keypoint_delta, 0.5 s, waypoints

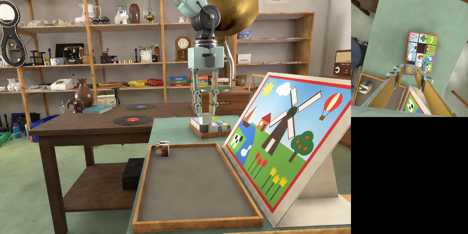R 116 190 895, 1 100 0, 98 -1 22, 39. Camera 307, -1 24 97, 100 3 0

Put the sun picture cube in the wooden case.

R502505500535499511459500494
